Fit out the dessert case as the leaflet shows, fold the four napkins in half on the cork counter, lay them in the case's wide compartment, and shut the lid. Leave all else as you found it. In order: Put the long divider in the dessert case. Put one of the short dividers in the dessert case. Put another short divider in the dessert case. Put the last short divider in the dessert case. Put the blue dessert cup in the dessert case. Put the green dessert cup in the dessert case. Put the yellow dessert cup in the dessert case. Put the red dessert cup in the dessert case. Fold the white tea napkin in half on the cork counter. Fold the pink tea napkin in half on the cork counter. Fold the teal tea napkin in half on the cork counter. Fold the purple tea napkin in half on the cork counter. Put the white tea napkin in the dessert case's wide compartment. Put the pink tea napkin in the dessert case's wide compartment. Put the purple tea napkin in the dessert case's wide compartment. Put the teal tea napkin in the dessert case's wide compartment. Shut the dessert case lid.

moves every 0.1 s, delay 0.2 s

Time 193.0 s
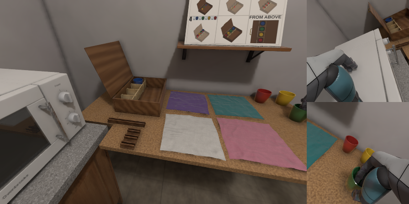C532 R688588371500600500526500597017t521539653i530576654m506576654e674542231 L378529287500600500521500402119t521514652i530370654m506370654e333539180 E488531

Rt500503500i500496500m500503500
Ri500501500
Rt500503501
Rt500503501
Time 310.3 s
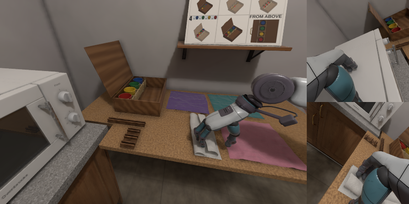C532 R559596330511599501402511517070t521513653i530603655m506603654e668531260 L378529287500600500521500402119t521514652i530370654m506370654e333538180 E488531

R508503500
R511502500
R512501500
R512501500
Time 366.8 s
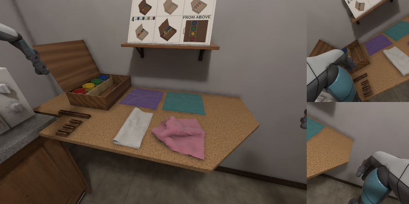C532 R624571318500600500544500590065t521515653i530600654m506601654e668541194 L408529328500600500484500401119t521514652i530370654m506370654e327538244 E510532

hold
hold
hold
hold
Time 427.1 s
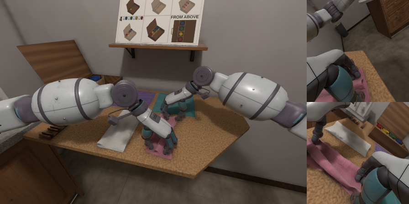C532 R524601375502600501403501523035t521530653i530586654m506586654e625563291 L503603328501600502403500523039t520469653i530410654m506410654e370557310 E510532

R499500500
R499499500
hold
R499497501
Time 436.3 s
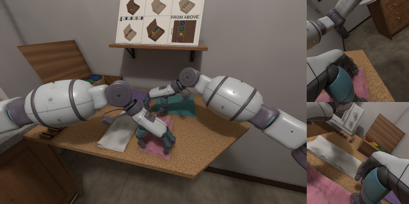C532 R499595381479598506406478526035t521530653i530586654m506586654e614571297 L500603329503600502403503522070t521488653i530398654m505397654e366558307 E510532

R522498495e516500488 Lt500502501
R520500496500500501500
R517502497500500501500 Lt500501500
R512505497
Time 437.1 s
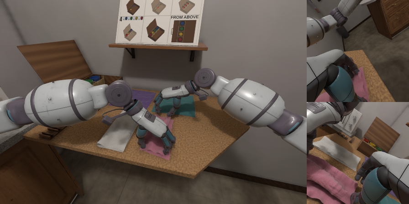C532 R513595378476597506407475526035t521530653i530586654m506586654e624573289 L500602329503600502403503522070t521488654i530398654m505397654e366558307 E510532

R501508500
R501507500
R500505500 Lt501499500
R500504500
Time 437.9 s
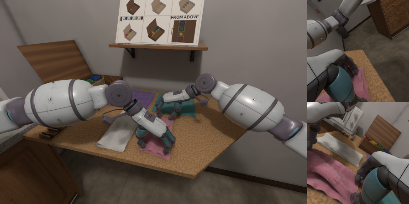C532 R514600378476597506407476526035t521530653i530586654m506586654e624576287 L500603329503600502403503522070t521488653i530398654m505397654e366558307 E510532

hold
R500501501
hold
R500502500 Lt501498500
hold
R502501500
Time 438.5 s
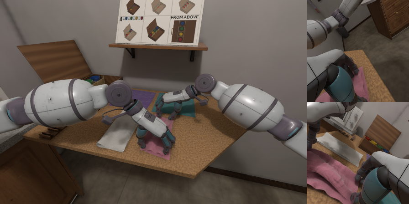C532 R514601378476597506407476526035t521530653i530586654m506586654e624576288 L500602329503600502403503522070t521487654i530398654m505397654e366558307 E510532

R503501500
R505502499t500499500
R505502499
R506502499
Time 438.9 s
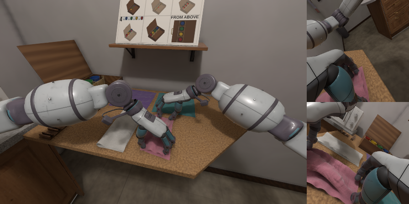C532 R515601378476597506407476526035t521531653i530586654m506586654e625576287 L500602329503600502403503522069t521487653i530398654m505397654e366558307 E510532

R506502499
R506502499t500497500 Lt501498500
R506502499t500496501
R505502499
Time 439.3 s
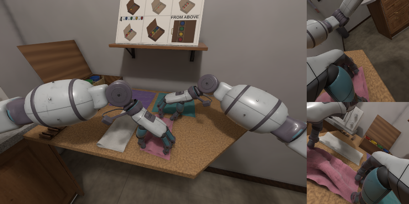C532 R517601377476597506407476526033t521532653i530586654m506586654e626576286 L500602329503600502403503522069t521487653i530398654m505397654e366558307 E510532

R504502500t500495501
hold
Rt500495501
hold
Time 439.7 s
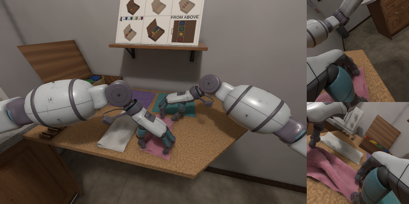C532 R518601377476597506407476526033t521532653i530586654m506586654e627576285 L500602329503600502403503522069t521487653i530398654m505397654e366558307 E510532

Rt499494501 Lt500498499
R501501500m500501500 L501500500t500498500i500501500m500501500
R501498500t499493501 L501497500t500495500i500504500m500502500
R501494500 L500492500t500499500i500501500m500501500
R500488500 L500486500t500501500
R502484500500501500500t501498499i500503500m500503500 L499484501500499500500t500498500i500503500m500503500
R505484501499504499500t501498499i500506500m500506500 L498484503499497500500t500495500i500505500m500505500
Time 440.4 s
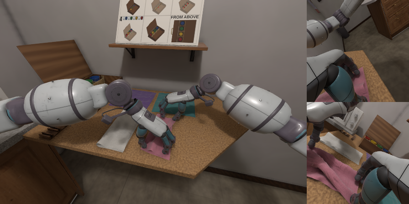C532 R519600377476597506407476526040t521526654i530586654m506586654e627576285 L500601329503600502403503522064t521483653i530400655m506399654e366558307 E510532

R510488501498508497500 L497487507499494500500i500505500m500505500
R514491502497512496500t500499500 L496489511499492501500t500496500i500505500m500505500
R518493502497514495500e513482493 L495490513500490501500t500496500i500504500m500505500
R521494502497516494500e514480492 L494491514500489501500t499500500i500501500m500501500
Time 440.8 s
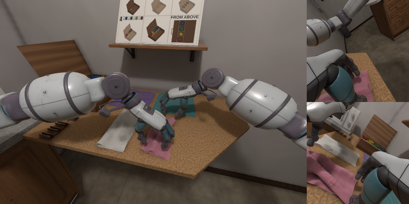C532 R521594377479598506408478531047t521524653i530591654m506591654e628572285 L499595330504600501402503518057t522480653i530404655m506403655e365556307 E510532

R521495501497516494500e512481493 L494491514499488501500t500495500i500503500m500502500
R521495502497516494500e510483494 L494492515499488501500t500499500i500501500
R520495503496516494500e508482496 L494491515500488500500t500497500i500503500
R521495503496517494500e507484496 L494492515500489500500t500501500i500499500
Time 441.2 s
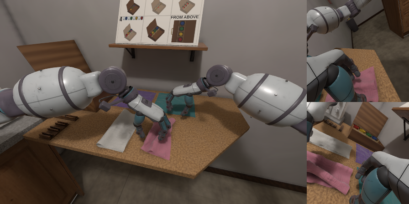C532 R529592378487599505415487551049t521523653i530592654m506592654e634565282 L497591336502600500400502503051t521478653i530407655m506406655e364553306 E510532

R520495504497517494500 L495493517500488501500
R518497504498516495500 L497494521500487501500i500499500
R515499506498516496500 L500496526500485501500e504493504
R513501509499516498500 L503499532500484500500e508494507
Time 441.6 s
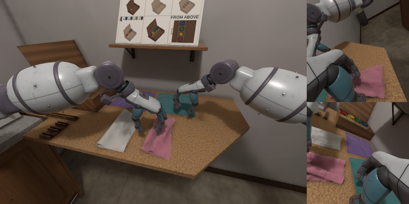C532 R537590379495600502427495568049t521523653i530592654m506592654e637559280 L495588341502600500401502489048t521476653i530408655m506408654e363550305 E510532

R510501511500516499500 L506501537500483500500t500499500e511496510
R509502511500516499500 L507503539500483500500e514498512
R509502511501516499500 L507502540501482500500
R509502511501516499500 L507502539501482500500
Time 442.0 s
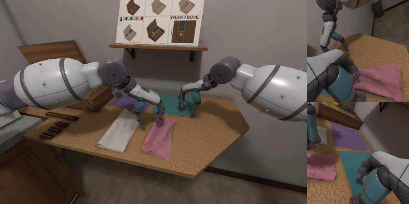C532 R544590382500600500447500585049t521523653i530592654m506592654e637556280 L495587355501600499406500465049t521477653i530408655m506408654e365548308 E510532

R509502510501516499500 L507503539501482500500
R508501510500516499500 L508503540501482500500
R509502511500516499500e496496505 L507503540501482500500e519496514
R509502511501516499500e495496506 L508502540501482500500
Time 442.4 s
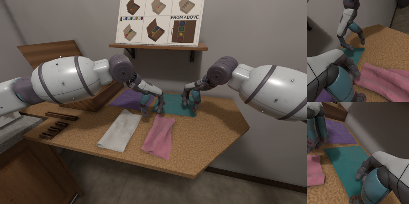C532 R548591387501600500468500595049t521523653i530592654m506592654e636556281 L498588371501600499418500443048t521476653i530408655m506408654e372548313 E510532

R508503510501515499500e495499505 L507503538501483501500
R506504508501512500500e495500505 L507505534501484501500
R505507506500508500500 L506509529501486501500
R503509503500504499500 L506513524501488501500
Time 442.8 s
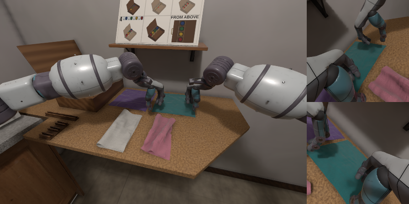C532 R551591391502600500487500599049t521523653i530592654m506592654e634555283 L501589385501600499433500426048t521476653i530408655m506408654e380547319 E510532

R501509501500502499500 L505515520502490501500
R500510500 L504516518502491501500
R499510500 L503514515502492501500
R499508500 L503510511501494501500
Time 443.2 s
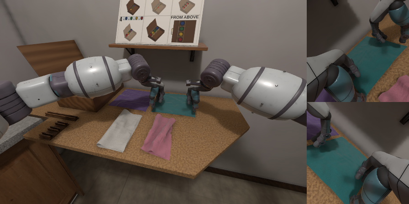C532 R553595393502600500498500600049t521523653i530592654m506592654e633556284 L503593398500600499449499414048t521476653i530408655m506408654e387548323 E510532

R500504500 L502506506
hold
L500501500
hold
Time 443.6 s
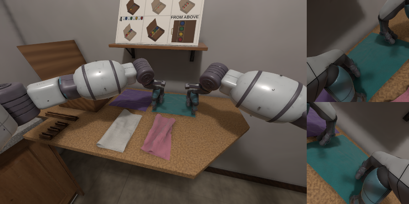C532 R552598393502600500498500600049t521523653i530592654m506592654e633557284 L504598403499600500457500410048t521476653i530408655m506408654e391550324 E510532

L501501500500499500500
L501500500
hold
hold
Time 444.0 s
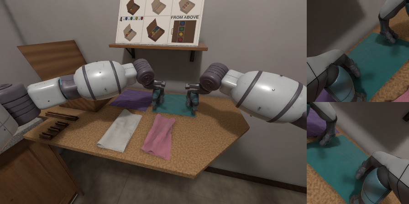C532 R553598393502600500498500600049t521523653i530592654m506592654e633557284 L504598403499600501457500410048t521476653i530408655m506408654e391550325 E510532

R500502500 L500502500
R500505500 L500505502
R500508501500500501500 L501508503
R500509501 L502508503501501500500
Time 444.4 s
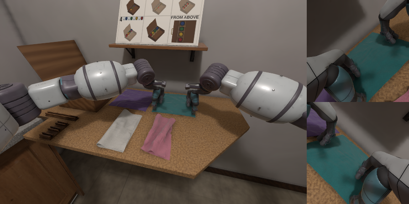C532 R553598393502600500498500600049t521523653i530592654m506592654e633557284 L504598403499600501458500409048t521476653i530408655m506408654e391550325 E510532

R500508501 L502507502
R500506500500501500500 L501505502
R500503500
L500501501
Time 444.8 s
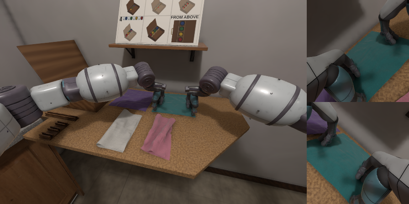C532 R552601393501600500498500600049t521523653i530592654m506592654e633559284 L505601404499600501457501410048t521476653i530408655m506408654e392552325 E510532

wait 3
R500502500 L500502500
R500503500 L500503500
R500504500 L500504500
R500503500 L500504500
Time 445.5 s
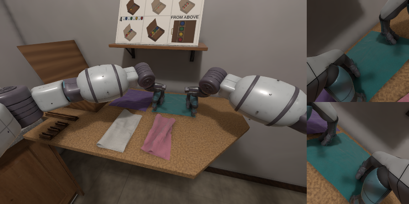C532 R552602393501600500499500600049t521523653i530592654m506592654e633560284 L505602405499600502457501410048t521476653i530408655m506408654e392552325 E510532

R500504500 L499504500
R500504500 L499504500
L500505500t500501500
L500505501
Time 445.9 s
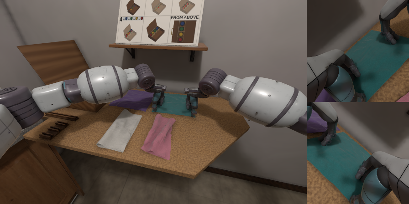C532 R552603393501600500499500600048t521524653i530592654m506592654e633560284 L505603405499600502457501410048t521476653i530408655m506408654e392553325 E510532

R500505501
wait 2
Rt500504500i500497500m500497500 L500505501500500501500t500498500i500503500m500504500
Rt500508500i500493500m500493500 L500505501499500501500t500494500i500507500m500507500
Rt500511500i500490500m500490500 Lt500490500i500510500m500510500
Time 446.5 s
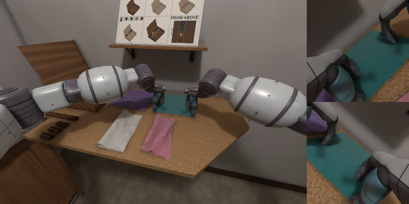C532 R553603393501600500499500600048t521524653i530592654m506592654e633561284 L505603405499600501457501410048t521476653i530408654m506408654e392553325 E510532

Rt500513500i500488500m500490500 L499505500t500489500i500512500m500505500
R501505501500500500500t501506499i500498500m500500499 Lt500497500i500507499m500505500
Rt501512498i500497499m500499499 Lt500498500i500508499m500504500
Rt501513498i500497499m500498500 Lt500501500i500505499m500501500
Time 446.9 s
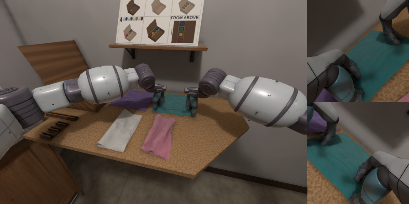C532 R552603393501600500499500600037t521526654i530583655m506583654e633560284 L505603405498600501457501410033t521467653i529411655m506417655e393553326 E510532

Rt501513498 Lt500497499i500507499m500500499
Lt500494498i500509498m500501499
Rt501509498i500499500 Lt500494499
Ri500499500m500499500
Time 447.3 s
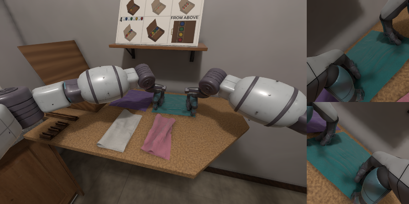C532 R552603393501600499499501600027t521532653i530579654m506580654e633560284 L505603405499600502457501410028t522465653i529414655m506419654e393553326 E510532

Rt501508499 Lt500499500
Ri500499500 Lt500499500i500505499
Rm500499500
R500501501500500500500t500506499i500498500 L500501501500500500500i500505499m500501500
